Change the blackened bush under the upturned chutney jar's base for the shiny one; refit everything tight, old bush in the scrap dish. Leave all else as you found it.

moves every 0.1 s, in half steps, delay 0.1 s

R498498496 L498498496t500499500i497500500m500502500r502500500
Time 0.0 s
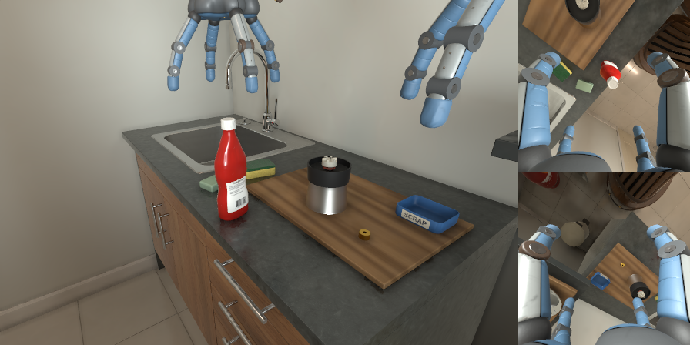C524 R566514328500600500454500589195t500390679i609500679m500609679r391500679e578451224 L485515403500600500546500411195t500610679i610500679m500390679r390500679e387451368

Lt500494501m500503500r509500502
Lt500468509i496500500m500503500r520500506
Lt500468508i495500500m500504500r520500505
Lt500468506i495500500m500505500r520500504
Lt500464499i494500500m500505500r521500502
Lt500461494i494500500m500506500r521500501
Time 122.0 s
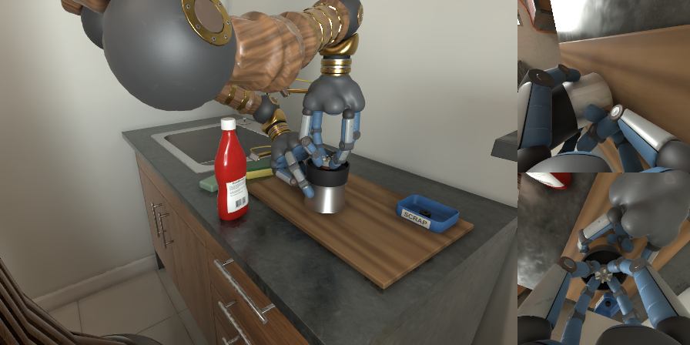C524 R539558403500600500597500525026t500477679i523500678m500523678r478500679e481499317 L535585410542562434417556499013t500463613i571502679m498430679r522500630e425488415

R496498502500594500500e480510525
R498498502500594498500
R498498502498596498500
R498498502500596500500e489506521
R498498502500594498500
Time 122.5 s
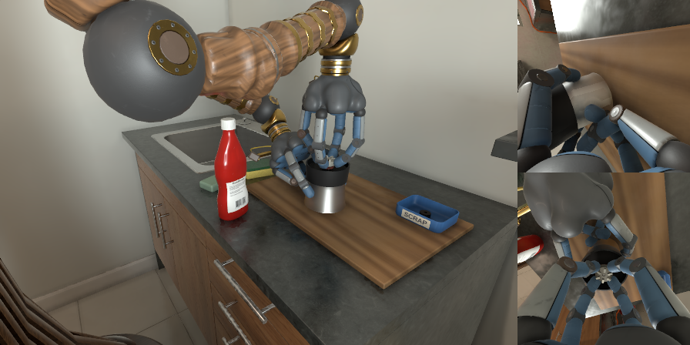C524 R539558403500600500578500437026t500477678i523500679m501523678r478500679e473503324 L535585410542562434417556499013t500463612i571502679m498430679r522500631e425487415

R498498502500588498500
R498498502500578500500i477499487m497477487
R498498502500568500500e499498510
R498498502498560498500
R498498500498550498500
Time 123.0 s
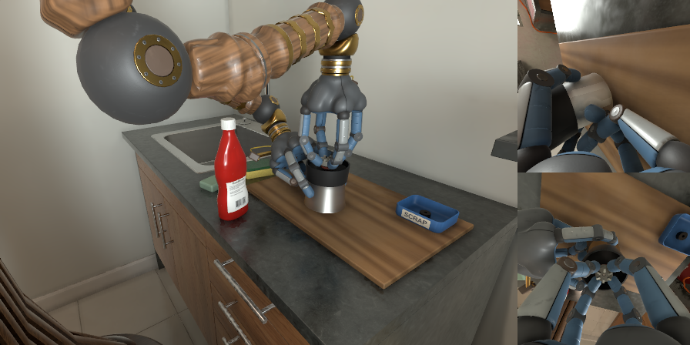C524 R539558403499600500504500400027t500477679i523498679m502523679r478502678e469505328 L535585410542562434417555499014t500463612i570502679m498429679r522500631e426487415

R498498500500540500500i477502487m495477487r522497488
R498498500500530500500i477504487m493477487r521495488
R498498500500518500500i478506487r522493488
R498498500500508500500i478508487m492477487r522491488
hold
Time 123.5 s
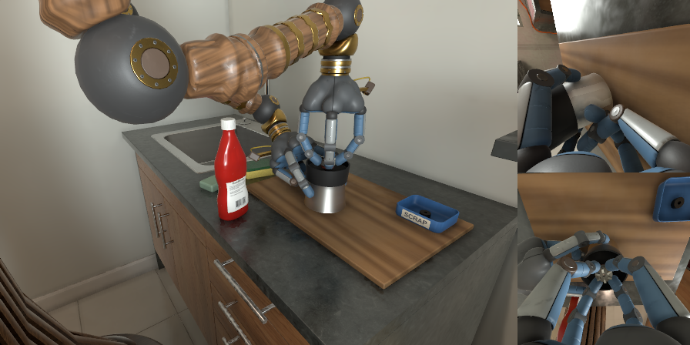C524 R539558403499600500476500403026t500477678i522495678m503523678r478505678e468505329 L535585410542562434417555499014t500463614i570502678m498429679r522500630e426487415

Ri479510488m491477487r522490487
hold
Rt500512494i484507491m496483491r517492491
R496496500t500504498i494502497m498494497r506498497
R496494500t500499500i500499500m501500500r500501500
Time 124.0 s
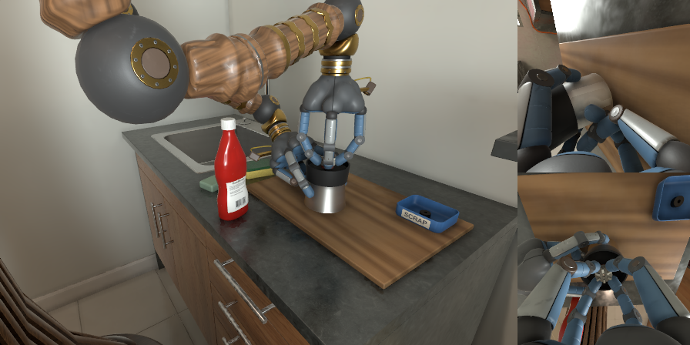C524 R539558403499600500476500403026t500477679i522496678m502523678r478504679e468505329 L535585410542562434417555499014t500463613i570502678m498429679r522500630e426487415

R496494500500498498500t500499500i501500500m500501500r499500500
Rt500499500i501501500m500502500r498500500
Rt500498499i502501499m500502499r498499499
Rt500495499i505501499m500506499r493499499
Rt500488499i513503499m499511500r488497500
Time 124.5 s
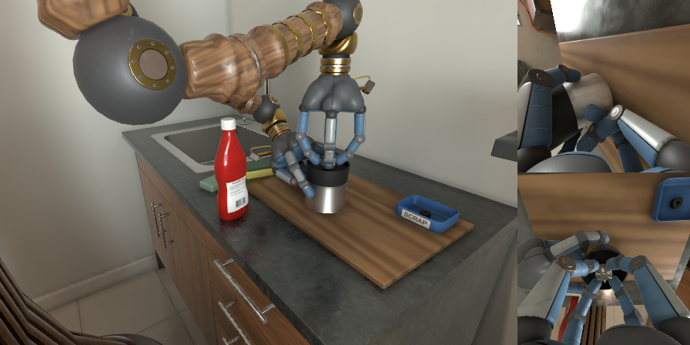C524 R539558403500600500477500403031t500474679i525495679m503525679r476504679e467505329 L535585410542562434417555499014t500463612i570502678m498429679r522500631e425487415

Rt500485501i517504501m498516501r484497501
Rt500486501i516503501m498515501r484497501 Li507500500m500493500
Ri510502501 Li519500499m500481499
Li519500499m500480499
Rt500496500m499503500r496499500 Li520500498m500480498
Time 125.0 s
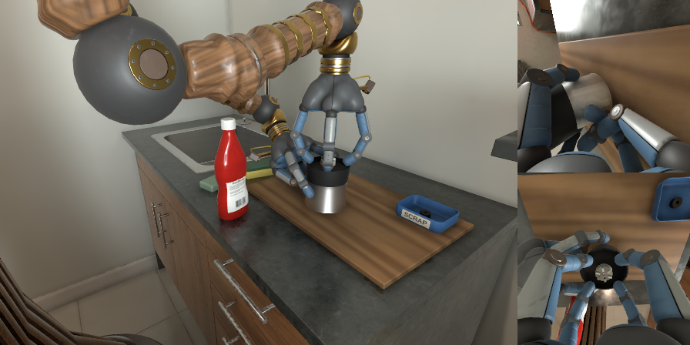C524 R539558403500600500476500403064t500458679i544499679m501542679r458501679e467505329 L535586410542562434417555499024t500463613i580502679m498419679r522500630e425487415

Rt500495500m499503500 Li509499500m501491500
Rr496499500 Li502499501m501499501
Rt500495501m499503501r497499501 Li497499501m502503501
Rm500504501r497500501 Li497499501m501504501
Ri502501500
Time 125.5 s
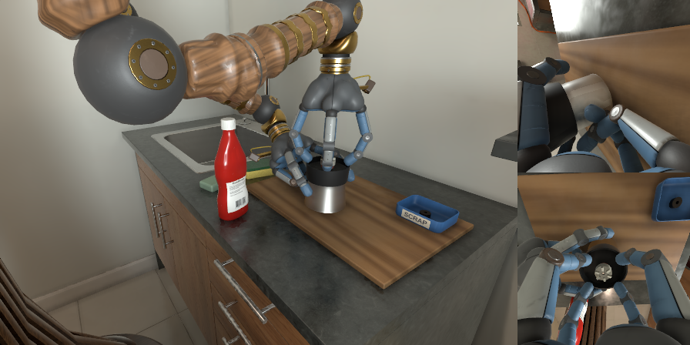C524 R539557403500600500476500403067t500456678i544500679m500543678r456499678e467505329 L535586410542562434417555499035t500463613i591501678m499408679r522500630e425487415

Rt500496502i501501500
hold
Rt500499501i497500500m500499500r502501500
Rt500505499i490500498m500491498r509501498
Rt500507497i488500496m500489496r512501496
R498494500t500499501i503500501m500503501r498500501 L494496506
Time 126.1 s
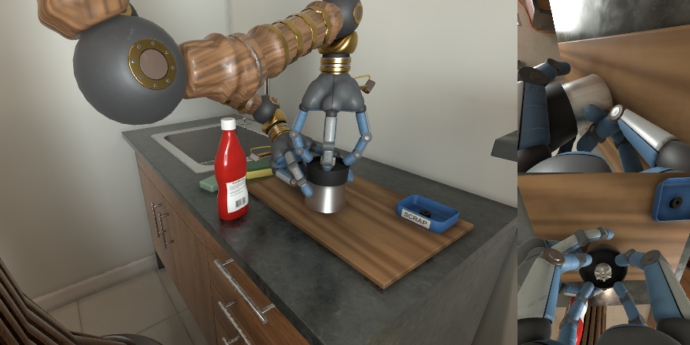C524 R539558403500600500476500403062t500458678i540500678m500540677r460500678e467505329 L535586410542562434417555499033t500463613i590500679m500410679r522500630e425487415

R498482500m500507502 L489492513
R496462500t500494502 L480486525
R496460500 L478484527
hold
Rr499500500 L496496502
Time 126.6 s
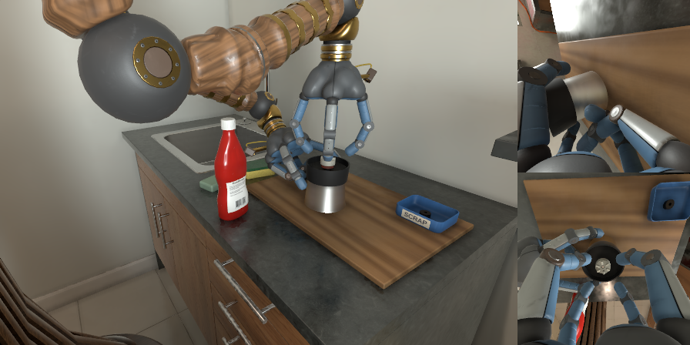C524 R539551403500600500476500403069t500455679i544500679m500544679r456500679e468505329 L532583415542563434417555499033t500463612i590500679m500410679r522500631e423490414

R498500500
R498498500
hold
R496494500 L494494502
R496484500 L489490509
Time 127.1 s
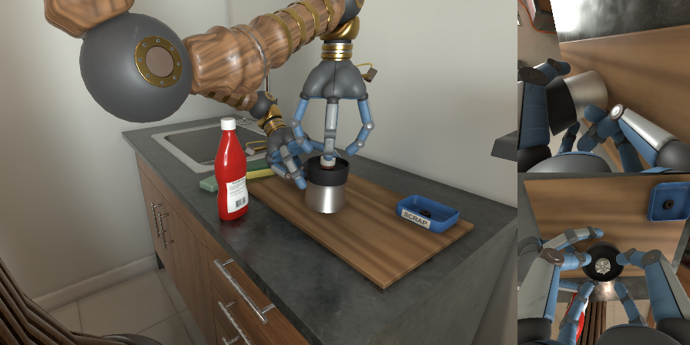C524 R539551403500600500476500403070t500455679i545500679m500544679r455500679e468505329 L532583415542562434417555499033t500463613i590500679m500410679r522500630e423489414

R496470496 L485482519
R495450488 L476472535
R493444482 L471468538
R491460483e513496491 L478476529
R493476488e519494481 L485484517
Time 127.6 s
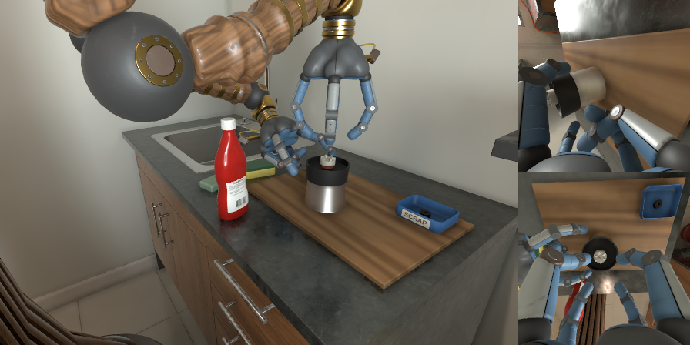C524 R539541400501600501476501403070t500455679i545500679m500544679r455500679e469504329 L527577422542563434417555499033t500463613i590500679m500410679r522500630e419492413

R497482486500500500500e534486466 L489486515
R495484484e545482451 L489488515
R493484482e543482453 L487488515
R493484482e536482462 L487486515
R493482484e532482468 L487484515
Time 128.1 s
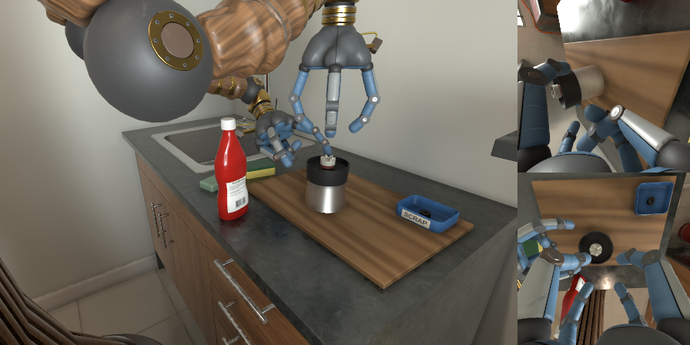C524 R538536395501600500476501403070t500455679i545500679m500544679r455500679e477501317 L524574427542563434417555499033t500463613i590500679m500410679r522500631e417494413

R491482483e530482468 L485484517
R490478473e533480456 L480482523
R488478463e529478448 L478478529
R490484467500500502500e521482461 L483480521
R493490482e513488481 L491488511
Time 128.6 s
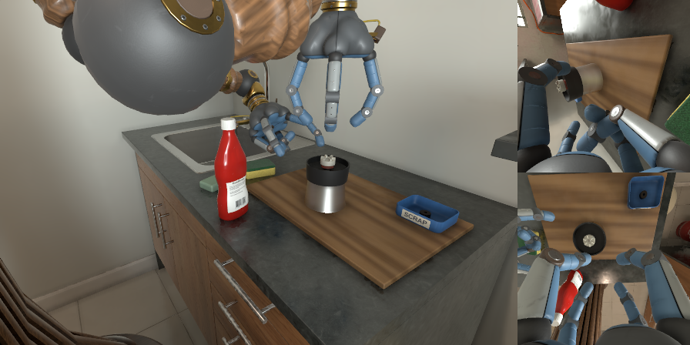C524 R536531388501600500477501403070t500455679i545500679m500544679r455500679e482498306 L520570433542563434417555499033t500463612i590500679m500410679r522500631e415495413

hold
L498498502
hold
R496498500
hold
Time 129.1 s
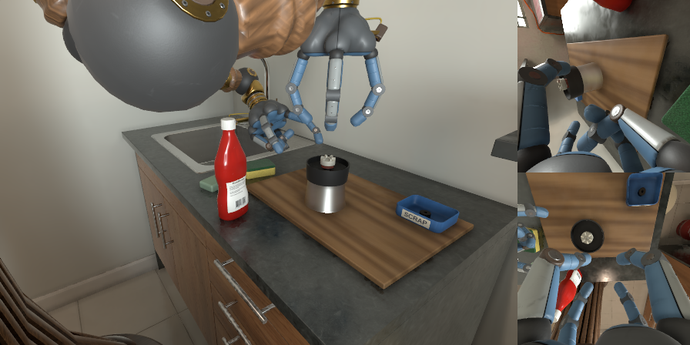C524 R536531387500600500477500403070t500455679i545500679m500544679r455500679e483496304 L520569434542562434417555499033t500463614i590500679m500410679r522500630e415495414

hold
hold
hold
hold
hold
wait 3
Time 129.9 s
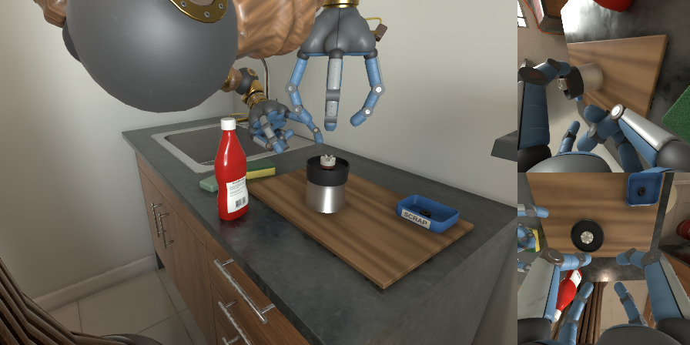C524 R535531387500600500477500403070t500455679i545500679m500544679r455500679e483497304 L520569434542562434417555499033t500463614i590500679m500410679r522500630e415495414

hold
hold
hold
hold
hold
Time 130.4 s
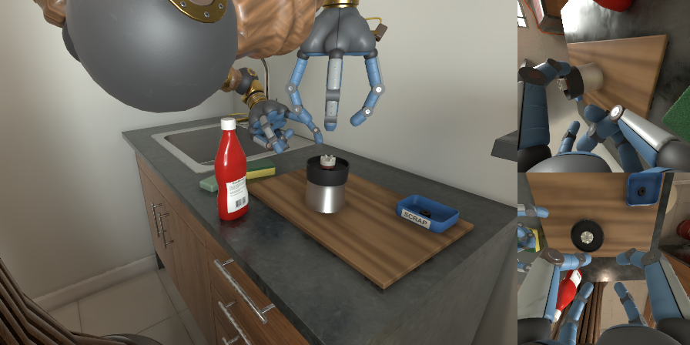C524 R535531387500600500477500403070t500455679i545500679m500544679r455500679e483497304 L520569433542562434417555499033t500463613i590500679m500410679r522500631e415495413

done
